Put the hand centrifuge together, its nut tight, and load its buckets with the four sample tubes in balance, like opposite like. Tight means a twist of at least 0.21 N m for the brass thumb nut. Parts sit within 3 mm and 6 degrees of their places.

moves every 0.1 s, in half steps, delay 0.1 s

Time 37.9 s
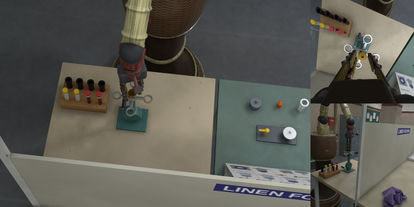C565 R496915457500600500589500546038e512768526

R498498504498388501500
R500496503500388500500
R500496503500388500500
R500496503500388500500
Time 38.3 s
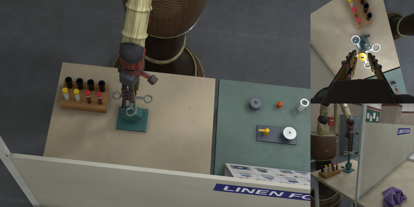C565 R496915457500600500538500593038e512768527

R498498504500386500500
R500496503500386500500
R500496503500388500500
R500496503498388501500
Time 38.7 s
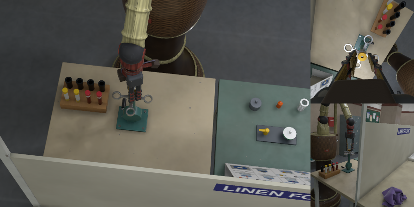C565 R496915457500600500458500591038e512768526

R498498504498388501500
R499498506500388500500
R500496503500388500500
R500496503500388500500
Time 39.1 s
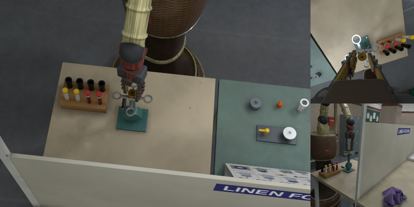C565 R496915457500600500405500532038e512768527

R500496503498388501500
R500496503498388501500
R500496503500388500500
R498496504501388502500
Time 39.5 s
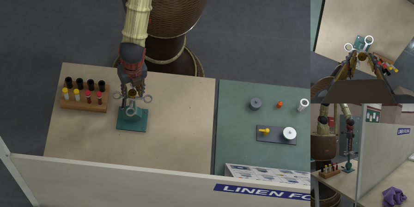C565 R496915457500600500411500454038e512768527

R498498504500388500500
R500498503500386500500
R500496503498388501500
R500496503498388501500
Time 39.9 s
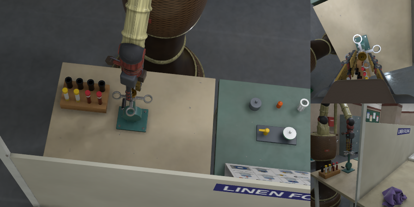C565 R495915457500600500483500401038e512768527

R500496503500388500500
R500496503500388500500
R500496503500388500500
R500498503500388500500
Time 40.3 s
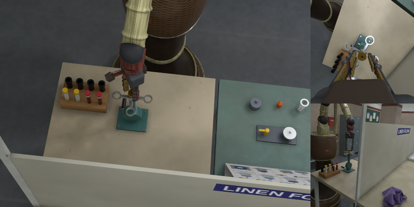C565 R496915457500600500560500420038e512768527

R500498503500412500500
R500496503500454500500
hold
hold
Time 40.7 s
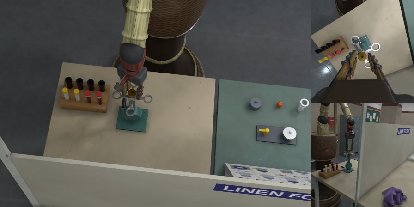C565 R496915457500600501587501450038e512768526

R498496504499502498483
hold
hold
hold
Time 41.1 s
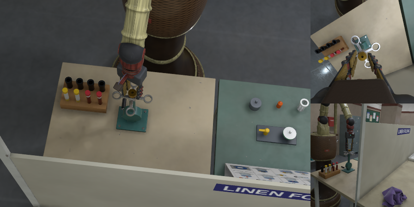C565 R495915457500600500586500449038e511768527

hold
hold
hold
hold
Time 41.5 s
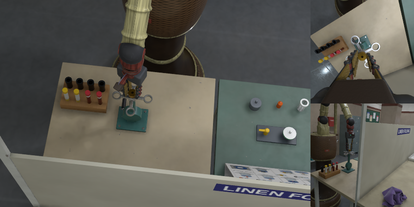C565 R496915457500600500586500449028e512768527

R500498503500524500500
R500498503500566500500
R500498503500600500500
R500498503500612500500
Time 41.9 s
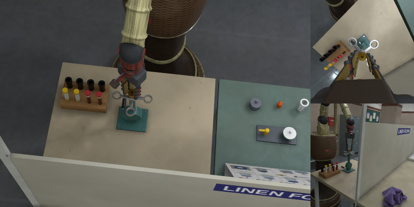C565 R496915457500600500567500426028e512768527

R500498503500612500500
R500498503500612500500
R500498503500612500500
R500498503500614500500
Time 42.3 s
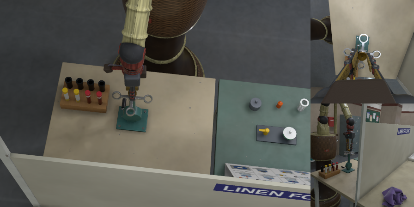C565 R495915457500600500492500400028e512768527

R500498503500614500500
R500498503499612498500
R500498503499612498500
R500498503499614498500
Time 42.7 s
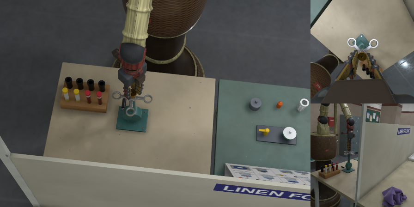C565 R496915457500600500422500437028e512768527

R500498503499614498500
R500498503499612498500
R498498501499612498500
R498498501499612498500
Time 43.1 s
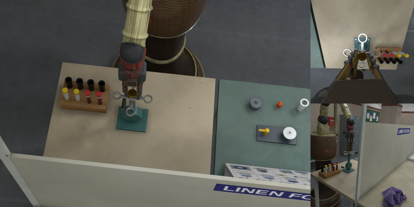C565 R496915457499600500403499523028e512768526

R498498501499614498500
R498498501499614498500
R498498501499612498500
R498498501499612498500
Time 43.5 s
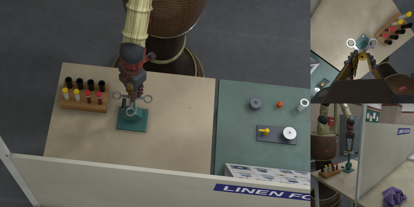C565 R496915457500600500450500587028e512768526

R498498501500614500500
R498498501498614501500
R498498501498612501500
R497498502498612501500
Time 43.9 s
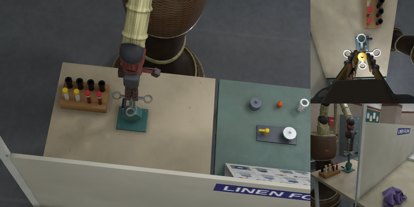C565 R496915457500600500520500598028e512769526

R497498502499612498500
R498498504499614498500
R498498504500614500500
R500496503501612502500
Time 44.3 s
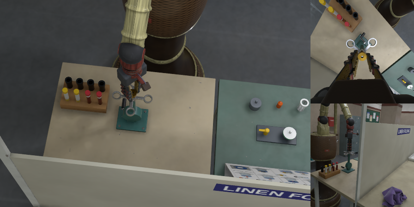C565 R496916457501600500585499553028e511768526

R500496503501588502500
R498496504498546501500
hold
hold
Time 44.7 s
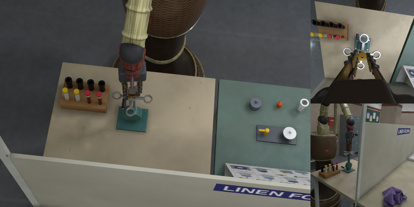C565 R496916457500600500600500505028e512768527

R498496504500498500510
hold
hold
hold
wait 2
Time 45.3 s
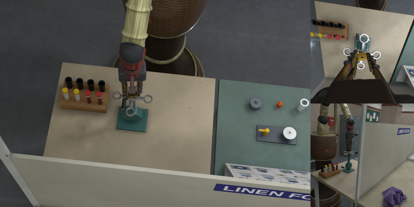C565 R495916457500600500600500506032e512768527

R501498502500494500500
R501498502500456500500
R500496503500414500500
R498496504500392500500
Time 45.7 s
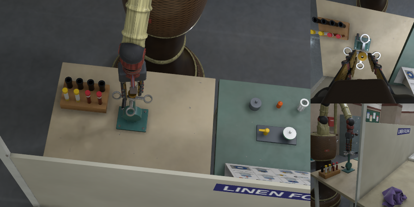C565 R496916457500600500598500518039e512768526

R498496504500388500500
R500498503500386500500
R500496503500386500500
R500496503498386501500
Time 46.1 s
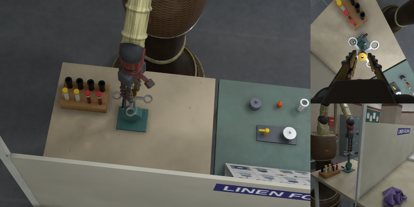C565 R495916457500600500556500583038e512768526

R500496503498388501500
R501498504500388500500
R498498504500388500500
R497496502500388500500
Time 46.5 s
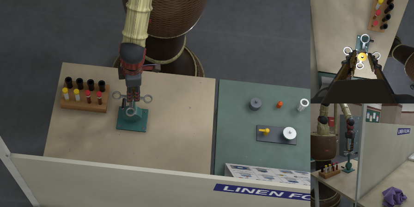C565 R496916457500600500478500598038e512768527

R500496503500388500500
R500496503500386500500
R500498503500386500500
R500496503498388501500
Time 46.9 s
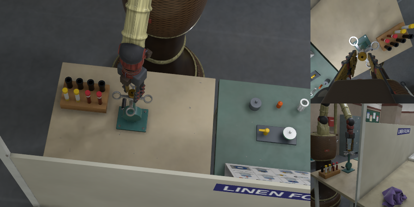C565 R496916457500600500414500551039e512768526

R500496503498388501500
R498496504500388500500
R498498504500386500500
R500498503498386501500
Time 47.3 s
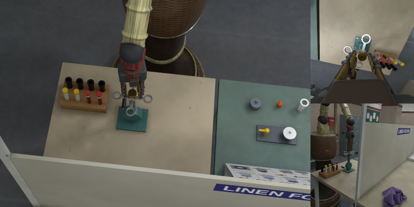C565 R496916457500600500404500472039e512768526

R500496503498388501500
R501496504500388500500
R500496503500388500500
R500496503500388500500
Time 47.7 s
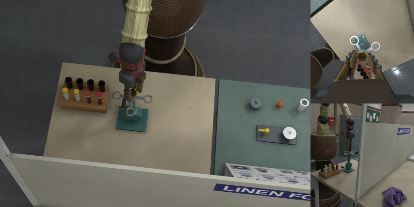C565 R496916457500600500454500411038e512768527

R500496503498388501500
R500496503498386501500
R498496504498386501500
R498496504500388500500
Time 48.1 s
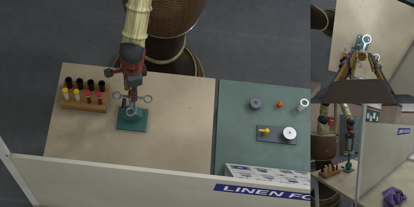C565 R496916457500600500534500406039e512768527

R500498503500396500500
R500498503500432500500
hold
R500496503500496500500
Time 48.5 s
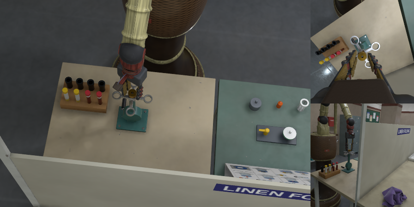C565 R495916457500600500586500449038e512769526

R500496503500500500483
hold
hold
hold
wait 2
